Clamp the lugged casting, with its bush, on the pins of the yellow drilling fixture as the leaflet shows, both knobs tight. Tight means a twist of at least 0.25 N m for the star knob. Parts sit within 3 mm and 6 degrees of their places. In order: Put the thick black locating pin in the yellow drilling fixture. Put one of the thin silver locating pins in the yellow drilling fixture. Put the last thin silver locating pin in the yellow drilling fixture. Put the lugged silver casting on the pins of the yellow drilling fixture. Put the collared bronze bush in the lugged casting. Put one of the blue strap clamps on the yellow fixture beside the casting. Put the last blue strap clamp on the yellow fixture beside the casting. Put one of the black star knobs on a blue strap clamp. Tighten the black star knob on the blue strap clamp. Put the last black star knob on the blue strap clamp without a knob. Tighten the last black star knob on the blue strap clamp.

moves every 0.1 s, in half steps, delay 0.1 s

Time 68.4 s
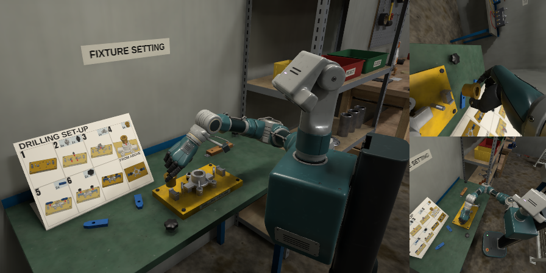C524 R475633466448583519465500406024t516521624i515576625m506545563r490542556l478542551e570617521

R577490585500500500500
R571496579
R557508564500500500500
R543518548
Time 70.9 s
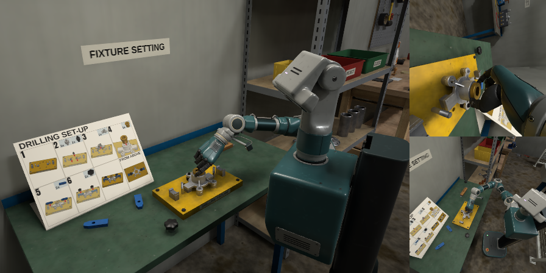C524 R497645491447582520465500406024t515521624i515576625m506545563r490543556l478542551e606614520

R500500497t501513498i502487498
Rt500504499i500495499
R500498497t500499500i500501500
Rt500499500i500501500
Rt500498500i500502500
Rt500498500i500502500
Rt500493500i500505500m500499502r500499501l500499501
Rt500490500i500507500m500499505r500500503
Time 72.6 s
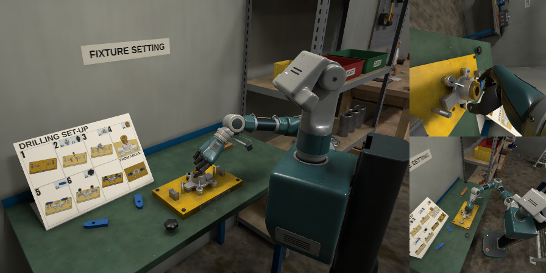C524 R497645491447582520465500406041t515509624i515585625m506544574r490540564l479538558e606614520

R487464489500498500500
R473456480500494500500t500503500i500498500
R444466464500488500500t500508500i500492500
R415482448501484502500t500502500i500498500
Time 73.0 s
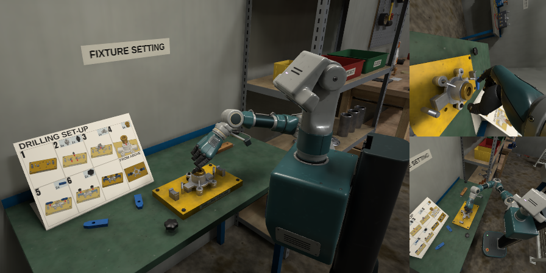C524 R494639489447582519467500406040t515509624i515585625m506544574r490540566l479539559e602613521

R398500439501482502500t501507500i501493500m500500498r500500498l500500499
R395510436501480502500t500502500i500497500m500499500r499500500l500500501
R397516434500480500500t500503500i500495500m500500501l500500501
R395516436500480500500t500499500i500499500m500500501r500500501e377516471
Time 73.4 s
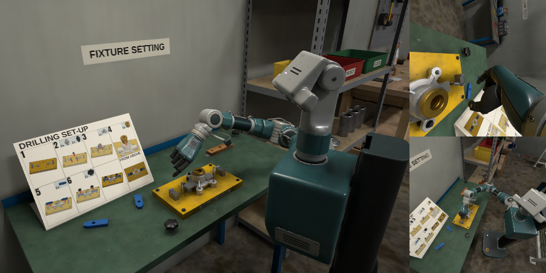C524 R474638478444582512479500402030t515516624i515578626m506543573r490540565l479539559e575620521

R395518436501480502500t501506499i501493499m500500499r500500499l500500499e384510464
R395516436500480503500t500501500i500498500m500501500r501500500l501500500
R395518436500480503500t500503500i500496500m500501500
R394518437500480503500t500500501i500502500m500500501
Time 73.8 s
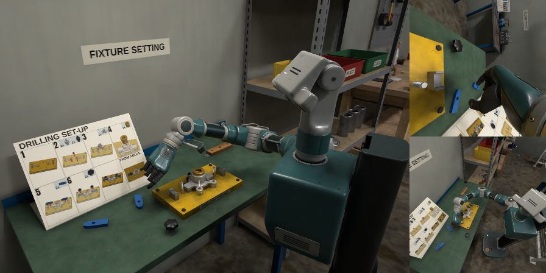C524 R451642465443582503494500400024t515519624i516573625m506543574r490540566l479539559e549623513

R394520437501482502500
R397522437501482502500i500502500r499500500
R401528439500482503500
R408536446500484503500e416486406
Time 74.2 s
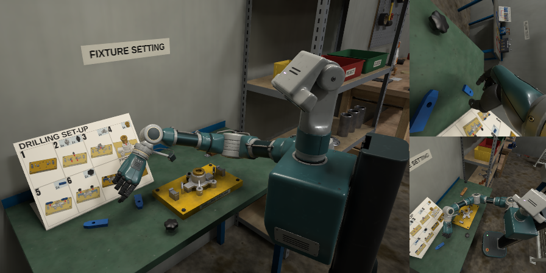C524 R429646452443582495508500400025t515519625i516574625m506543575r490540566l479539560e526623498

R430544459500488503500
R455548473500492503500
R479542488501496502500
R494528495
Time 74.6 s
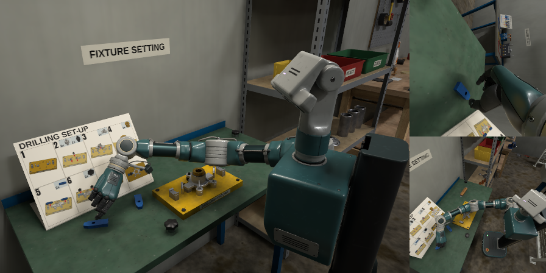C524 R413655442444582489518499402025t515519625i515575625m506543575r490540566l479539560e513622481

R499514498
hold
hold
hold
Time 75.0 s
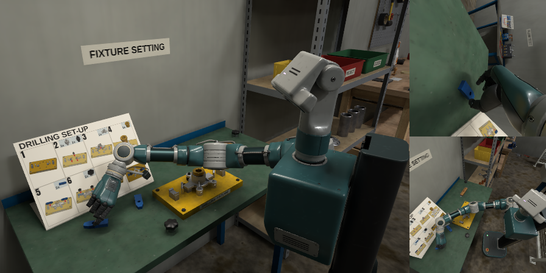C524 R412659442443582489519500402025t515519625i515575625m506543575r490540566l479539560e511623478

hold
hold
R504498499
hold
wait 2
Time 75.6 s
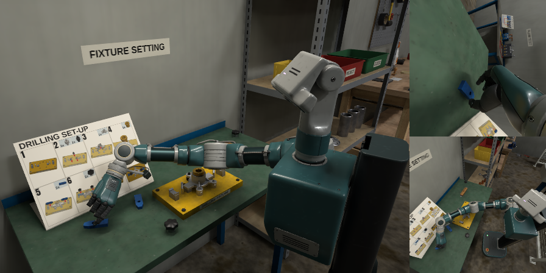C524 R412659442443582489519500402025t515519625i515575625m506543575r490540566l479539560e512623479

R499504498
R497510500
R498518501
R500524500t500503500i500498500
R500522500t500505499i500497500m500500499
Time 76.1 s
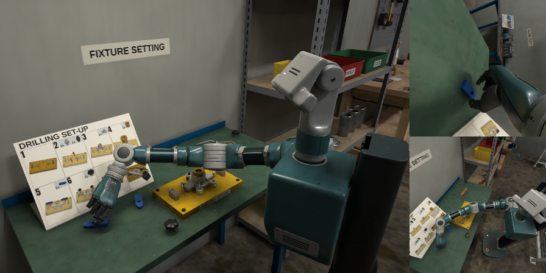C524 R412661443443582489519500402025t515519625i515575625m506543575r490540566l479539560e511623478

R502516499t500510498i500492499m500500497r500501498l500500498
Rt500502500i500499500m500500499r500501500l500499500
R503502498t500498500m500500501
Rr500500501l500500501
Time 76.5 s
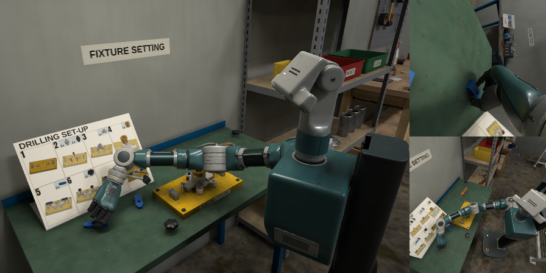C524 R411665443443582489519500402015t515526624i516570625m506543572r490540565l479539559e511625477

Rt500503500i500496500
Rt500504500
hold
Rt500504500i500496500
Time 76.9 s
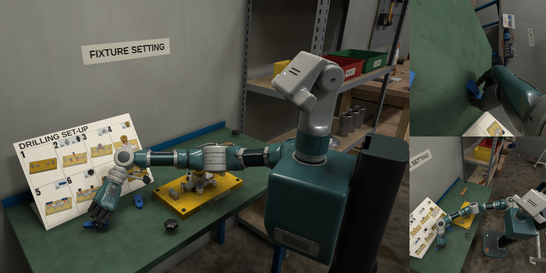C524 R412665443443582489519500402016t515526624i516569625m506543574r490540566l478539560e512625477

Ri500496500
Ri499500500
Ri500497500
Rt500507498i501491498m500500498r500500498l500500498
Rt501514496i502484495m500500497r500500497l501500497
Rt501516495i502483494m500500497
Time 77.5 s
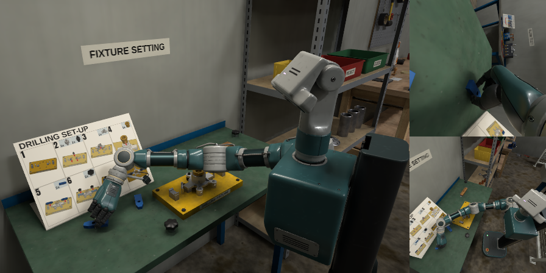C524 R412665443443582489519500402011t515529624i515566626m506543573r490540565l478539559e512625477

Rt501517495i502483495m500500497r500500497l501501497
Rm500500497r500500497
R502496499m500500497l501500498
R502490499m500500497r500500497l500500498
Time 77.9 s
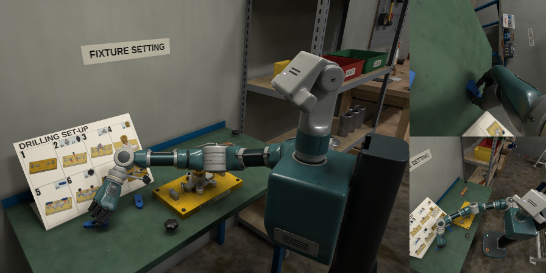C524 R412665443443582489519500402010t515529624i515565625m507544569r490540561l479540555e512625477

R500480497
R502472496m500500497r500501497l500500498
R503472498
R503476498m500500497r500501498l500501498
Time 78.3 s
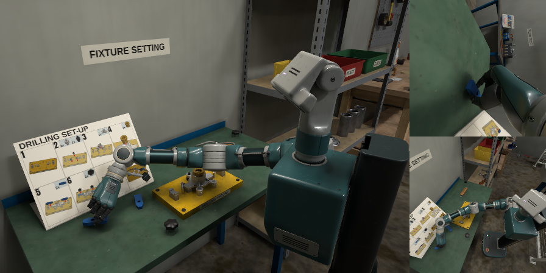C524 R411661443443582489519500402010t515529624i515565625m507544566r490541558l479540553e511624477

R502484499
hold
Rm500501499r500501499l500501499
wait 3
R504488499
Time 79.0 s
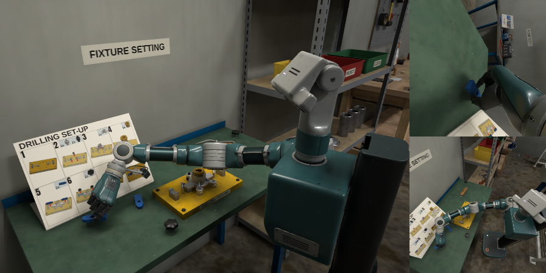C524 R411659443443582489519500402010t515529624i515565625m507545563r490542556l478542551e511622478

R512478503500498500500
R528464514501496502500e517490533
R546458526500494500500e530492550
R569454543498490501500e544498567
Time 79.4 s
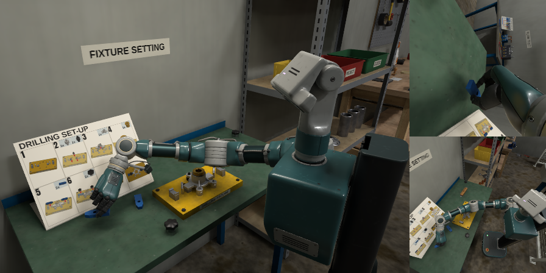C524 R415653445443581488521500402010t515529624i515565625m507545563r490542556l478542551e513622481

R589456556498486501500e561504577
R602462564498484501500
R607468565500482500500
R609472567500482500500
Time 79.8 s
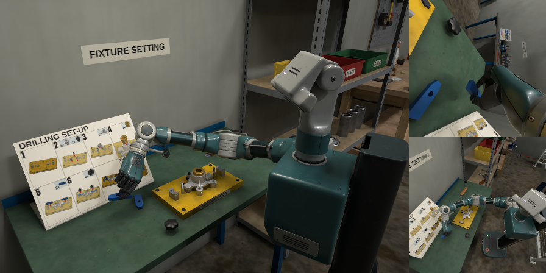C524 R434645457444581482530500405010t515529624i515565625m507545563r490542556l478542551e526622497

R609474567500482500500e578500559
R610478568499482498500e582498554
R610478568499482498500e582498547
R610482568500482500500e582498541
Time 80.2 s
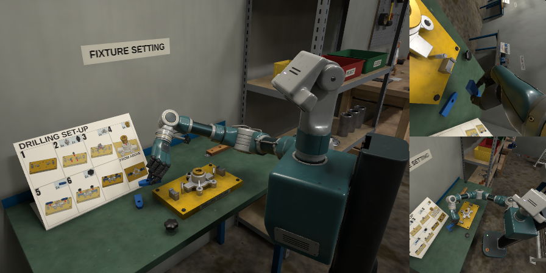C524 R457640471446581475541500409010t515529624i515565625m507545563r490542556l478542551e543623510

R610484568500482500500e583496535
R610484568499482498500e584494530
R610486568499482498500e582494524
R610490568500482500500e584490520
